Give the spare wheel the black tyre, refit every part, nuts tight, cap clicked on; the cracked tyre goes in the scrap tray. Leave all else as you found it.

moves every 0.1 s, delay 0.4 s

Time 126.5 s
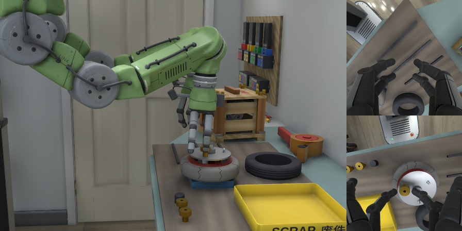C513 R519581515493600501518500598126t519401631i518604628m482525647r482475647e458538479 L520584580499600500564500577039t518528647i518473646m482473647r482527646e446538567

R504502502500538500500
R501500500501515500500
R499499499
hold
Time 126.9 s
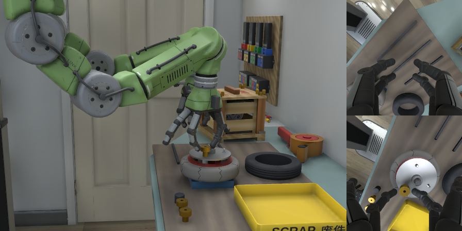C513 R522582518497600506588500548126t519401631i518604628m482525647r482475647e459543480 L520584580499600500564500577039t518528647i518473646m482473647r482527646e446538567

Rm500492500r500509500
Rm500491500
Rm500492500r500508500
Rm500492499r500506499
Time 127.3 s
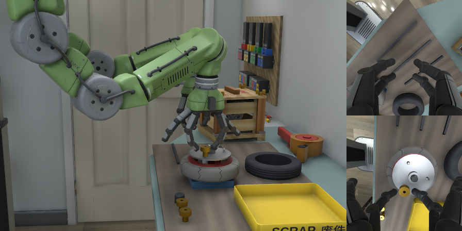C513 R523582518498600507596500527126t519401631i518604628m482525647r482475647e459544480 L520584580499600500564500577039t518528647i518473646m482473647r482527646e446538567

Rm500489497r500510498
Rm500487496r500512497
Rm500486495r500513496
Rr500514495
Rr500515495
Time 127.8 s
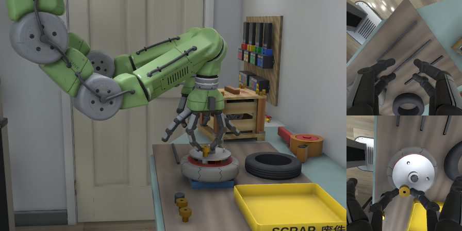C513 R523582518498600507596500527126t519401631i518604628m482518648r482482648e459544480 L520584580499600500564500577039t518528647i518473646m482473647r482527646e446538567

Rm500485495
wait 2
R496499498500475500500
R493499496500450500500
R492499494500438500500
R493500492500438500500
R495500491500438500500
R497499491501437500500
R499499491501437500500
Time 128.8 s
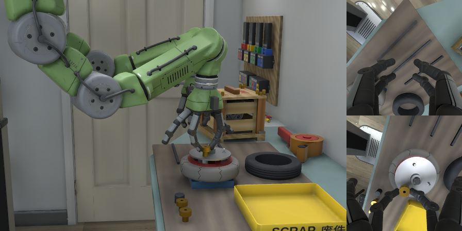C513 R521582518496600506582500557126t519401631i518604628m482518648r482482648e459543480 L520584580499600500564500577039t518528647i518473646m482473647r482527646e446538567

R501500491500438500500
R503500492500437499500
R504500492500437499500
R505499494500437500500
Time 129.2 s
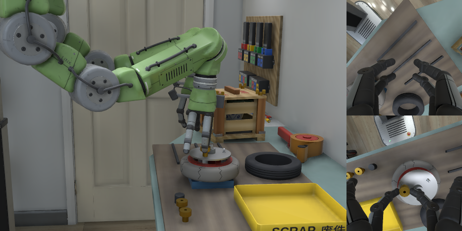C513 R519582515493600500507500600126t519401631i518604628m482518648r482482648e458539479 L520584580499600500564500577039t518528647i518473646m482473647r482527646e446538567

R506500495500438500500
R507500497500438500500
R507500499500438500500
R507500501500438500500
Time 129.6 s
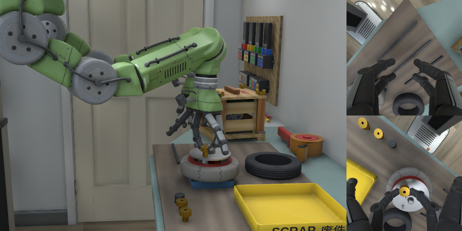C513 R521582511495600495426500567126t519401631i518604628m482518648r482482648e457535479 L520584580499600500564500577039t518528647i518473646m482473647r482527646e446538567

R507499503501437500500
R506499505501437499500
R504500506501438499500
R502500507500438499500
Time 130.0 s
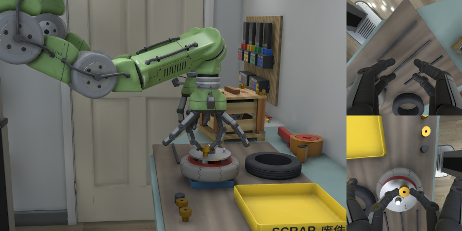C513 R524582510501600493401499485126t519401631i518604628m482518648r482482648e457532478 L520584580499600500564500577039t518528647i518473646m482473647r482527646e446538567

R501499507500437500500
R499500508500437500500
R497500508501438500500
R495499507501438500500
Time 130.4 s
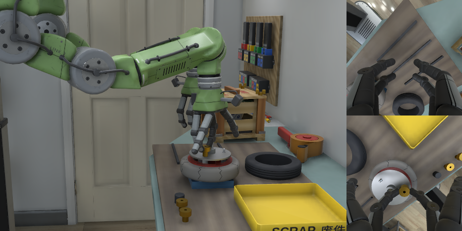C513 R528582512506600497450500413126t519401631i518604628m482518648r482482648e456530478 L520584580499600500564500577039t518528647i518473646m482473647r482527646e446538567

R494499505501442500500
R495500503500462500500
hold
hold
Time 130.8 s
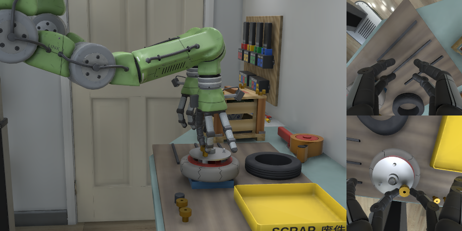C513 R528582516506600502537500407126t519401631i518604628m482518648r482482648e456527478 L520584580499600500564500577039t518528647i518473646m482473647r482527646e446538567

R499499499501500500500
hold
hold
R499500499m500506500r500494500
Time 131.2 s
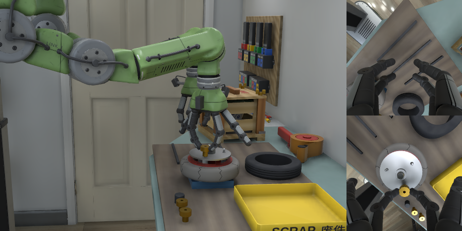C513 R526582518504600505581500441126t519401631i518604628m482518648r482482648e456525478 L520584580499600500564500577039t518528647i518473646m482473647r482527646e446538567

Rm500509500r500491500
hold
Rm500506500
Rm500500499r500500499
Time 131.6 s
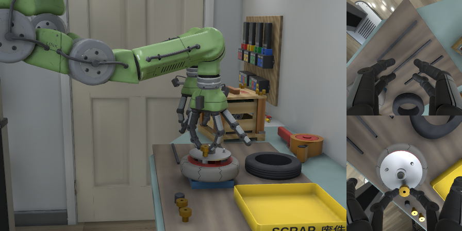C513 R526582518504600506581501441126t519401631i518604628m482518648r482482648e456525478 L520584580499600500564500577039t518528647i518473646m482473647r482527646e446538567

hold
Rm500498499r500502499
hold
hold
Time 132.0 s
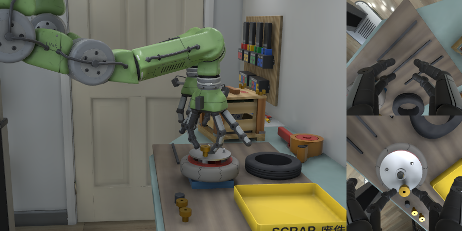C513 R526582518504600506581500441126t519401631i518604628m482527648r482473648e456525478 L520584580499600500564500577039t518528647i518473646m482473647r482527646e446538567

R501498497500525500500
R503497494499550500500
R503497492499562500500
R502498491500562500500
R500499491500562500500
R498500491499562500500
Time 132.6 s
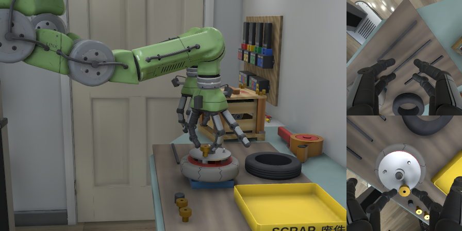C513 R527582517505600505565501424126t519401631i518604628m482525647r482475647e456526478 L520584580499600500564500577039t518528647i518473646m482473647r482527646e446538567

R496500491499562500500
R495500492500563500500
R493499493500563500500
R492499495499563500500
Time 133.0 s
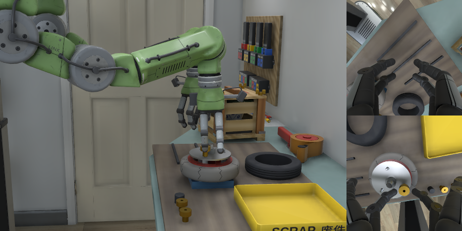C513 R528581513506600499482500402126t519401631i518604628m482525647r482475647e456529478 L520584580499600500564500577039t518528647i518473646m482473647r482527646e446538567

R491500497499562500500
R490500499500562500500
R490499501500562500500
R491499502500562501500
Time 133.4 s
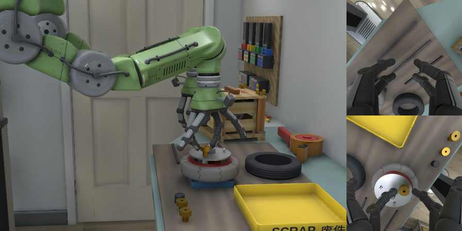C513 R526581510503600494412500453126t519401631i518604628m482525647r482475647e456532478 L520584580499600500564500577039t518528647i518473646m482473647r482527646e446538567

R492499504500562501500
R493500505500562501500
R495500507500562500500
R497499508499562500500
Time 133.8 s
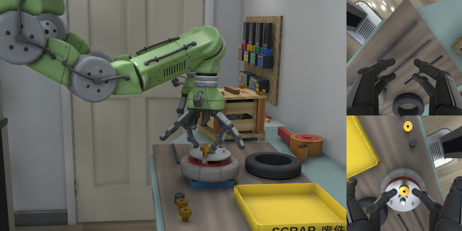C513 R522581510498600494408500539126t519401631i518604628m482525647r482475647e457534478 L520584580499600500564500577039t518528647i518473646m482473647r482527646e446538567

R498499508500562501500
R500500508500563501500
R502500507500563500500
R503499507500562500500
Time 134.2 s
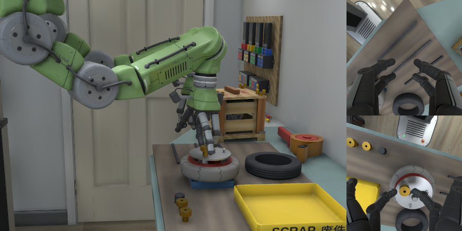C513 R520581513494600498473500596126t519401631i518604628m482525647r482475647e458538479 L520584580499600500564500577039t518528647i518473646m482473647r482527646e446538567

R505501505500562500500
R506502504500558500500
R504501502500538500500
hold
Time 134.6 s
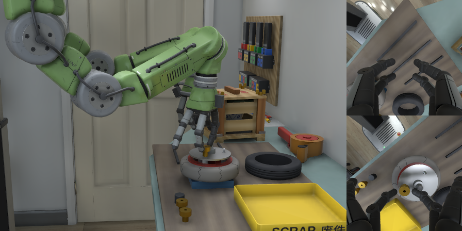C513 R520582517494600504559500581126t519401631i518604628m482525647r482475647e459543480 L520584580499600500564500577039t518528647i518473646m482473647r482527646e446538567

hold
hold
Rm500492500r500509500
hold
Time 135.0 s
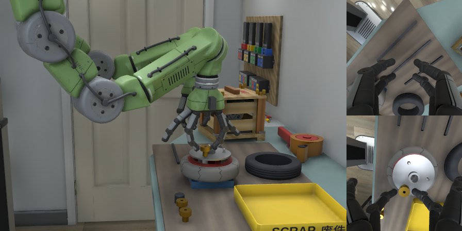C513 R523582518498600506596501527126t519401631i518604628m482525647r482475647e460546480 L520584580499600500564500577039t518528647i518473646m482473647r482527646e446538567

R499500499m500491500r500508500
Rm500492500r500508499
Rm500490499r500511498
Rm500489498r500512497
Rm500487496r500514495
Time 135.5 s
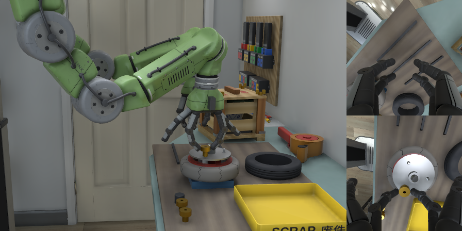C513 R523582518498600507596500527126t519401631i518604628m482520647r482480647e460546480 L520584580499600500564500577039t518528647i518473646m482473647r482527646e446538567

Rm500485495r500515495
hold
hold
R496500498500475500500
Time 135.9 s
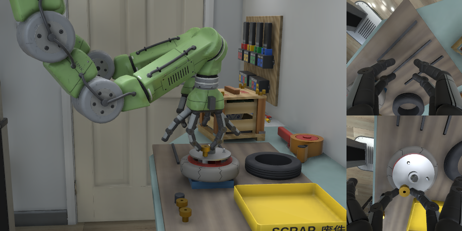C513 R523582518498600507596500527126t519401631i518604628m482519648r482481648e460546480 L520584580499600500564500577039t518528647i518473646m482473647r482527646e446538567

R493500496500450500500
R492500493500438500500
R493500492501438500500
R495500491501438500500
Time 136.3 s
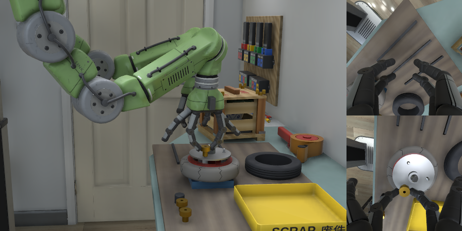C513 R523582518498600506595500530126t519401631i518604628m482518648r482481648e460546480 L520584580499600500564500577039t518528647i518473646m482473647r482527646e446538567

R497500490500437500500
R499500490500437500500
R501500491500437500500
R503500491500437500500
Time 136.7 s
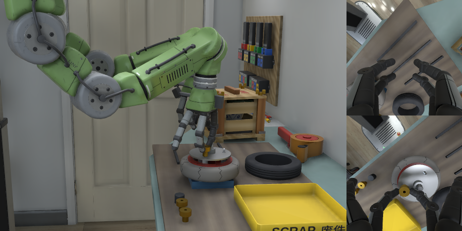C513 R520582516494600503539500592126t519401631i518604628m482518648r482481648e459544480 L520584580499600500564500577039t518528647i518473646m482473647r482527646e446538567

R504500492500437500500
R505500494500438500500
R506500496500438499500
R507500497500438499500
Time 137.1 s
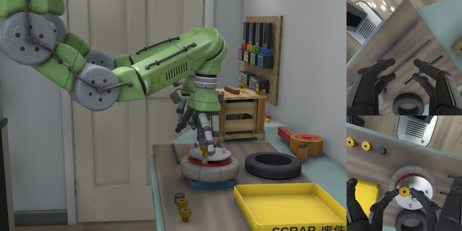C513 R520582512494600497452500588126t519401631i518604628m482518648r482482648e458539479 L520584580499600500564500577039t518528647i518473646m482473647r482527646e446538567

R507500499500438500500
R507500501500438500500
R507500503501438500500
R506500505501437499500
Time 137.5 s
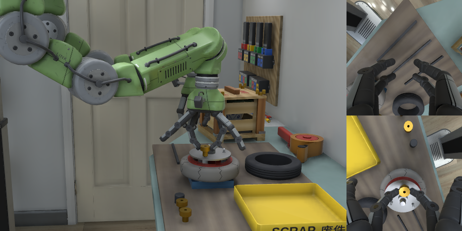C513 R523582510499600493402500518126t519401631i518604628m482518648r482482648e457536479 L520584580499600500564500577039t518528647i518473646m482473647r482527646e446538567

R504500506500437499500
R502500507500437499500
R501500508500438500500
R499500508501438500500
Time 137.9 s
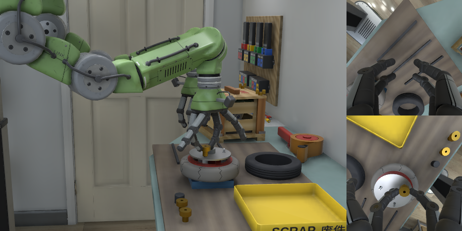C513 R527582511504600495424499435126t519401631i518604628m482518648r482481648e457533479 L520584580499600500564500577039t518528647i518473646m482473647r482527646e446538567

R497500508501437500500
R495500507501437500500
R494500506501442500500
R495500503500463500500
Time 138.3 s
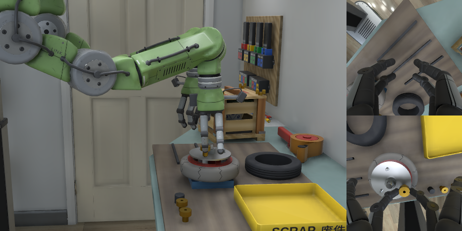C513 R528582515507600500504499400126t519401631i518604628m482518648r482481648e457531478 L520584580499600500564500577039t518528647i518473646m482473647r482527646e446538567

R497500500500485499500
Re499485500
R499500499e500486499 Le501501500
hold
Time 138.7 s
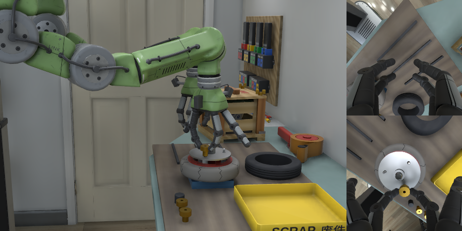C513 R527582518504600505577500436126t519401631i518604628m482518648r482481648e456528478 L520584580499600500564500577039t518528647i518473646m482473647r482527646e446538567

hold
hold
Rm500506500r500494500
Rm500509500r500491500
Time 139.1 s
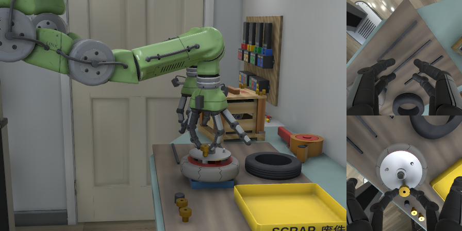C513 R526582518504600505581500441126t519401631i518604628m482518648r482481648e456525478 L520583580500600500564500577039t518528647i518473646m482473647r482527646e446538567

hold
Rm500506500
Rm500500499r500500499
Rm500498499r500502499
